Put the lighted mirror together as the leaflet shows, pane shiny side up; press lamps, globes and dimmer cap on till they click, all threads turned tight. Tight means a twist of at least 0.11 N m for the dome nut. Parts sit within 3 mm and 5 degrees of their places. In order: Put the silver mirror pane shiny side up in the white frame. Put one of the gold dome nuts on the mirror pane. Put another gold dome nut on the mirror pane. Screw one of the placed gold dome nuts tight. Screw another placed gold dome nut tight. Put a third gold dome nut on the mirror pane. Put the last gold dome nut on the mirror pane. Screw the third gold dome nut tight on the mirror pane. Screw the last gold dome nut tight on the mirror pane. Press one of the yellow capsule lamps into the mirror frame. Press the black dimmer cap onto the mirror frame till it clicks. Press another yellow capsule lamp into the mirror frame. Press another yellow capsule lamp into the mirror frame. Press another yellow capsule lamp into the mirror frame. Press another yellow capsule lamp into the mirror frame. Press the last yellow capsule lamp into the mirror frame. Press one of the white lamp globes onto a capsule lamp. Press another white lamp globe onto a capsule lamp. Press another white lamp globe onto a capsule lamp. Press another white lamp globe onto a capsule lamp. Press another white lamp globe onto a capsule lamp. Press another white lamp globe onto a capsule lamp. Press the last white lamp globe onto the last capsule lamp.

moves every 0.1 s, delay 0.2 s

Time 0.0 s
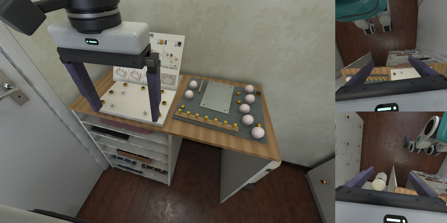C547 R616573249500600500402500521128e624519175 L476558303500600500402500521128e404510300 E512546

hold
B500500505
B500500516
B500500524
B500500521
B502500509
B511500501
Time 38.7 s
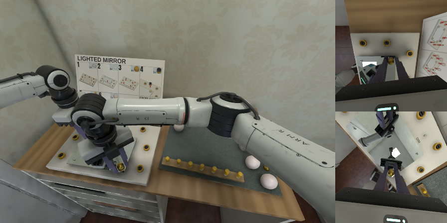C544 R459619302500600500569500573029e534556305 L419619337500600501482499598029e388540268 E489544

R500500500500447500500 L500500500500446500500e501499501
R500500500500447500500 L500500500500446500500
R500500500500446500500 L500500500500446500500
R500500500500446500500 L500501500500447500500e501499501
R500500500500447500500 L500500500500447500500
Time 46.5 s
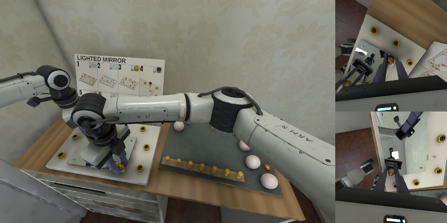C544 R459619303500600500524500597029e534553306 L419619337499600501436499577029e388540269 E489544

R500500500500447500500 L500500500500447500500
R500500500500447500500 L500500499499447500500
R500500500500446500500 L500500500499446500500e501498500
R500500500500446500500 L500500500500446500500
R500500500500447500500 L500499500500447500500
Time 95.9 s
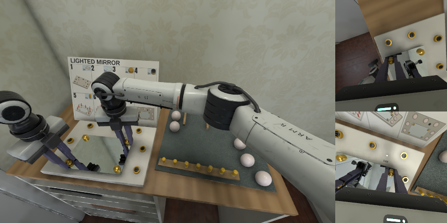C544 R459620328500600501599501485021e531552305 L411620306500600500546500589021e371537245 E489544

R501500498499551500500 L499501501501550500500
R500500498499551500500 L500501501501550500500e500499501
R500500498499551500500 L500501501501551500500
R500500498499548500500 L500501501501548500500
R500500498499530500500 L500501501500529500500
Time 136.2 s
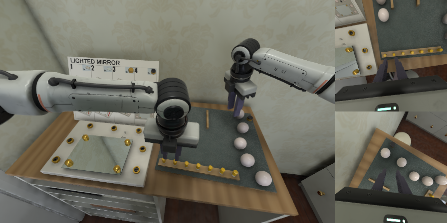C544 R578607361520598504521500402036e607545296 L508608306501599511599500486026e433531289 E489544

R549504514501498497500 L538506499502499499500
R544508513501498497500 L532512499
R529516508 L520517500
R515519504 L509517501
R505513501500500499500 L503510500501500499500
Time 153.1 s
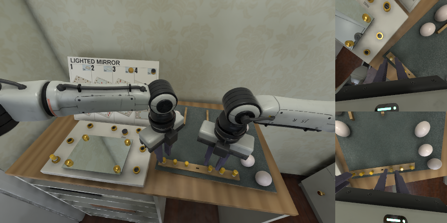C544 R537616303500600500589500455027e611552291 L496616310500600500573500568026e425536288 E489544

R500520499499501500500 L500520501
R501522500 L501522500
R500519500 L501518500
R500511499 L500511499
R500503500
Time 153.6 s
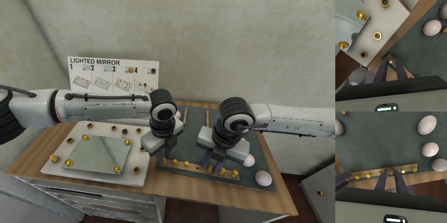C544 R537624302500600499589499454027e611556290 L496624310500600500573500568026e426541288 E489544

hold
R500500500500500500473 L500500500500500500473
hold
hold
hold
hold
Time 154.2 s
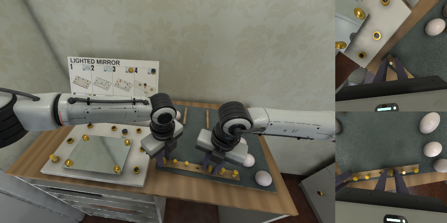C544 R537625302500600499589499454014e611557290 L496625311500600500573500568013e426542288 E489544

hold
R500488500 L500488500
R500475500 L500474500e499482501
R499463500 L498462502
R494458500 L494456504
R481465500500499500500e481486519 L482464511
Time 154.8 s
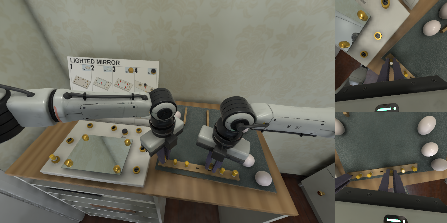C544 R537618302500600499589500454013e611553291 L496617311500600500574500568012e425535288 E489544

R468477499 L471478519500499501500
R457488499500499500500 L462490526
R451495499500498500500 L457496530500498500500
R448498499500498500500 L455498530
R447498499e449489520 L455498530500499500500e481498492
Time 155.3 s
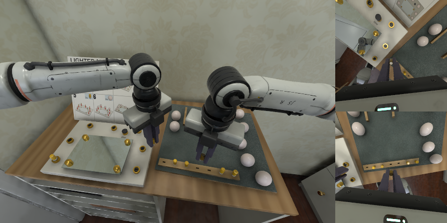C544 R521604302500600500590500456013e592550304 L482603320500600500573500569012e415531284 E489544

R448498499500499501500e450486515 L455498530500498500500
R449497500500498501500e451493510 L455497530
R448498500e451496506 L455498530501499501500
R449499499501499501500 L456499530501499501500
R454504499501498501500 L460503527501498501500
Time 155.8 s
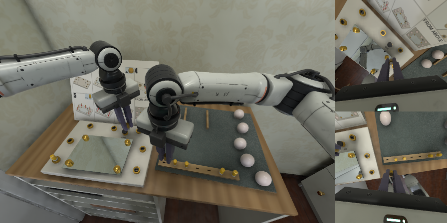C544 R492603302501600499591499458013e563546312 L457602337501600499571500571012e407531281 E489544

R461511500 L466510523
R475521501 L479521515
R489528500 L491529507
R497527500 L497528503
R500522501 L500522501
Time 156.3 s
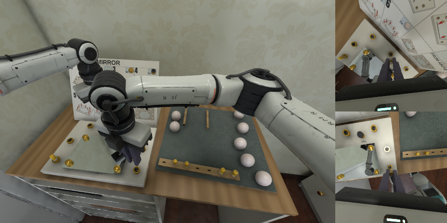C544 R473607301501600499592499460013e547547311 L440607348500600499569500572012e407535281 E489544

R500512501 L500513500
R501504500
hold
hold
hold
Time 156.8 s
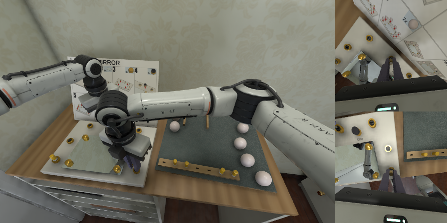C544 R472617301500600500592500460013e547552310 L439617349499600500569500572012e407540282 E489544

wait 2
R500503500 L500503500
R499506500 L500506500500499499500
R499507500 L500507500
R500505500 L500505501
R501503500 L500503500
Le500497500
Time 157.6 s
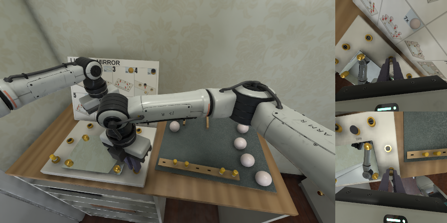C544 R472619301500600499592500460013e547553310 L439619349500600500569500573012e407541282 E489544

R500501500
hold
L500501500
R500503500 L500504500
R500505500 L500507500
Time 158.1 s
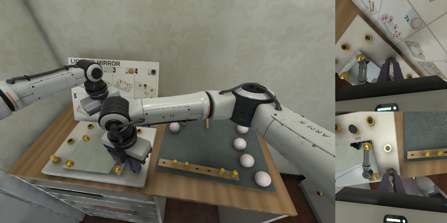C544 R472621301500600500592500460013e547554310 L439620349500600500569500573012e407542282 E489544

R500506500 L500509500
R500507500 L500510500
R500508500 L500514500
R500510500 L500516500499500500500
R500511500499499500500 L500517500
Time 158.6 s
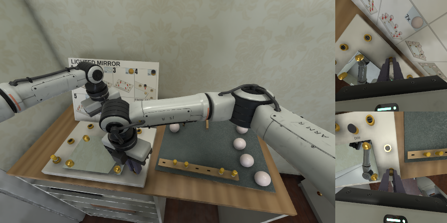C544 R472622302500600501592500460013e546555310 L439622350500600501569499573012e408543282 E489544

hold
hold
R500507501 L500512500
R500504501 L500507500
R500501501 L500502500
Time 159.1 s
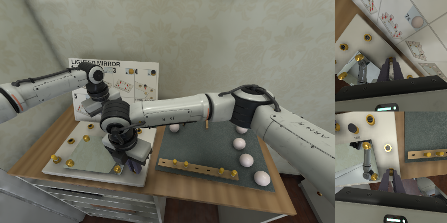C544 R472622302500600501592501461013e546555310 L439622350500600500568500573012e408543283 E489544

R500498501 L500498500
R500497501
L500497500
hold
hold
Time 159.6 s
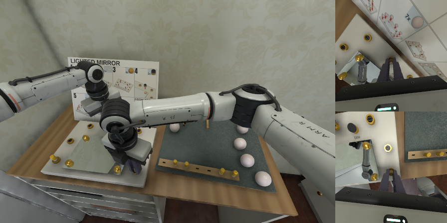C544 R472622301500600500592500461013e547554309 L439622349500600500569500573012e408543281 E489544

R500497500500500500514 L500497500500500500515
hold
hold
hold
hold
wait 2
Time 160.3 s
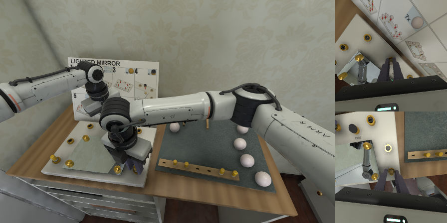C544 R472621301500600500592500461027e547554309 L439622349500600500569500573012e408543281 E489544

hold
hold
hold
hold
hold
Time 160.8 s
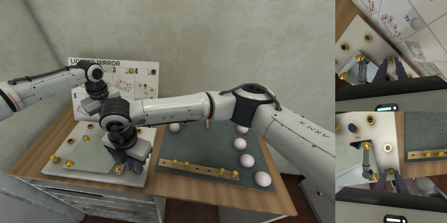C544 R472621301500600500592500461027e547554310 L439621349500600500569500573027e408542282 E489544

hold
R500490500 L500490500
R501479500 L501478500
R505471500 L505470497e497483500
R512469500 L512469493e498482499
R525477500500501500500 L523479485e499488500
R537489500 L534491479500501500500e501494501
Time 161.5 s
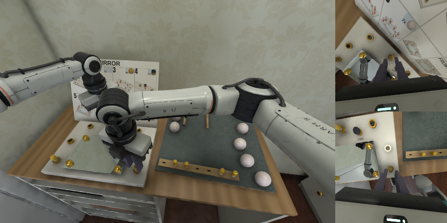C544 R474611301500600500592500461027e549548311 L441611348500600500569500573027e407536281 E489544

R544497500500501500500 L540498476499502500500e505495502
R547501500499502499500 L543501475
R549503500 L543502474500501500500
R549502500500501499500 L543502474
R548502499 L542502474499501499500
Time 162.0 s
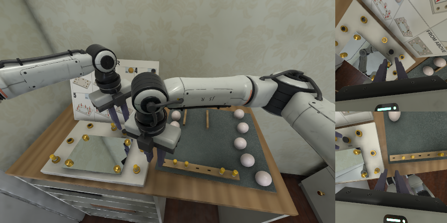C544 R496606301499600500591501458027e573548311 L461606336500600500570500572027e409533282 E489544

R548502499499501499500 L542502474499502499500
R548503499499501499500 L542502475e522498508
R548503499500501500500 L543502475500501500500e525498508
R548502500500501500500 L543502474e526498507
R548502500499501499500 L542503474499501500500
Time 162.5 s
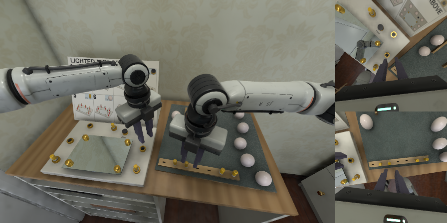C544 R522608301499600500590501457027e601547300 L484608322500600500572500570027e420533286 E489544

R544506500499501499500 L538506477
R537512500500501499500 L533511480500501499500
R524517499500501499500 L522517486500501499500
R512519500 L511519493
R504512501 L503512499
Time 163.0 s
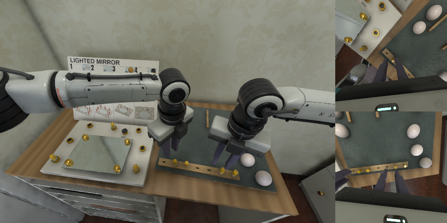C544 R546611301499600500589501455027e620546283 L505611309500600500573500569027e434535289 E489544

L500504500
L500500500
R500500500
hold
hold
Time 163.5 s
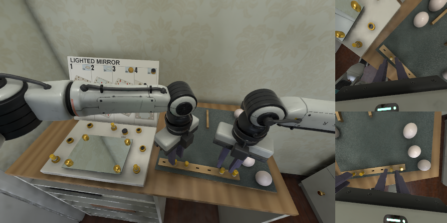C544 R547615301500600500589500455027e621547282 L507615308500600500573500568027e435537289 E489544

R500510500 L500510501
R500520500 L500520501500501501500
R500522500 L500522501
R501518500501500500500 L500518500
R500511500 L500511500
hold
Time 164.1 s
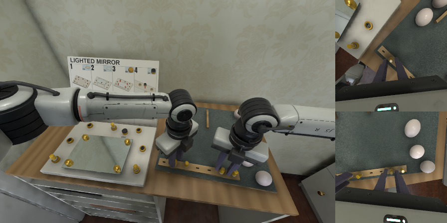C544 R548623300500600499589500455027e620550282 L507623308499600499573501568027e436542289 E489544

hold
R500499500500500500473 L500500499500500500473
hold
R500500500
hold
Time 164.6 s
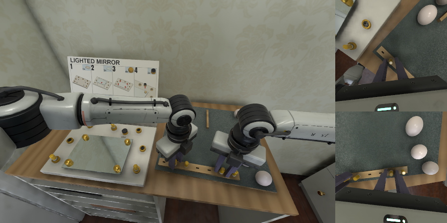C544 R548625301500600500589500455026e620551282 L507625308499600500573501568027e436542289 E489544

hold
hold
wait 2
R500492500e500493501 L500488500e498490500
R500482500e500492501 L499474501e496482500
R500470500e501489501 L498461502
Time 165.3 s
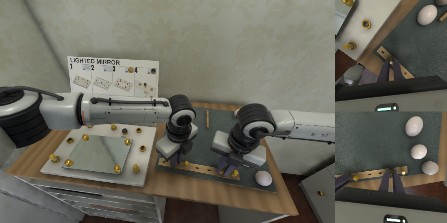C544 R548624300500600500589500455012e620549282 L507624308499600499573501568012e436541289 E489544

R499463500e498485504 L494456502500500500500
R493464502e493488510 L481465508
R484471504 L467479515500499500500
R472482509 L458490520
R463491511500499500500 L453497522
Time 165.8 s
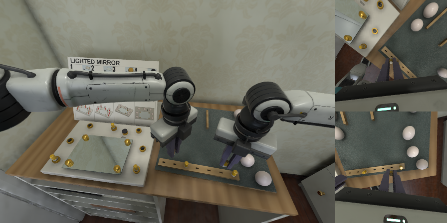C544 R545608301500600501589501455012e618544286 L501606311500600500573500568012e427531288 E489544

R459496512 L451499522500499500500
R458498513500499500500 L450499523
R458498513 L450499523500499501500e472498488
R458498513501499501500e460498521 L451499523e477497489
R458498512501498501500 L451498522500499501500
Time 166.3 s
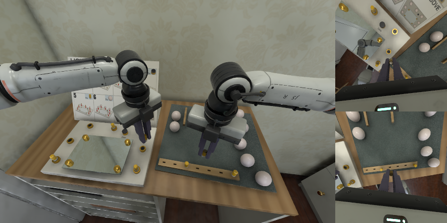C544 R525603307501600499590499456012e596546303 L474604323500600500572500569012e409531282 E489544

R458498512 L451498522500499500500
R458499513 L451499523500499500500
R458499513500499501500 L451499523
R458499512 L451498522501499501500
R458498512501499501500 L451498522501498501500e493497495
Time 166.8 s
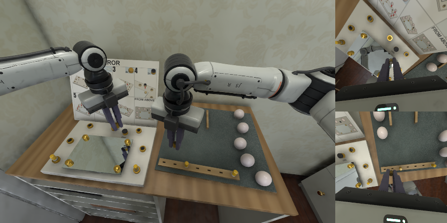C544 R501602314501600500591499458012e573545311 L447603336500600499571500570012e400532277 E489544

R459499513501499501500 L451499523
R461502513501498500500 L452499523
R469511510 L456504521501499500500
R479520506 L463511518
R490525503 L476521511
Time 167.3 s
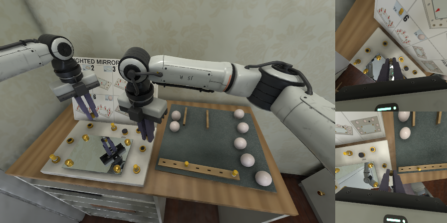C544 R481602320501600499592499460012e554543312 L422602347500600499570500572012e398532276 E489544

R497524502 L489529506
R500521500500500501500 L497529502
R500517500 L500523501
R500510500 L500512500
L500504500
